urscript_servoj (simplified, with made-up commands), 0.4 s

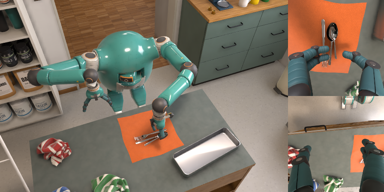R joints 119 95 -63 131 118 -98 -23, 360 -252 1006, 0 0 -100, 0 100 0, 126, tips 0 -75 146, 12 74 147, -12 74 147. L joints 125 36 -81 66 -77 92 61, 586 18 940, -1 0 -100, 100 6 -1, 30, tips 0 24 133, 12 -23 134, -12 -23 134. Torso joints 384. Base. Camera 1274 -280 2101, -62 20 -76, 32 95 -1
right: servoj([2.0841, 1.6524, -1.1059, 2.2837, 2.0621, -1.7073, -0.4006])
right: rq_move(0)
right: set_thumb([0.000, -0.075, 0.146])
right: set_index([0.012, 0.074, 0.147])
right: set_middle([-0.012, 0.074, 0.147])
left: servoj([2.1866, 0.6328, -1.4085, 1.1586, -1.3508, 1.6120, 1.0610])
left: rq_move(194)
left: set_thumb([0.000, 0.024, 0.133])
left: set_index([0.012, -0.023, 0.134])
left: set_middle([-0.012, -0.023, 0.134])
set_torso([0.384])
set_base([0.000, 0.000, 0.0000])

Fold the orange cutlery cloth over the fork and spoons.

left: rq_move(0)
left: set_thumb([0.000, 0.073, 0.146])
left: set_index([0.012, -0.073, 0.146])
left: set_middle([-0.012, -0.073, 0.147])
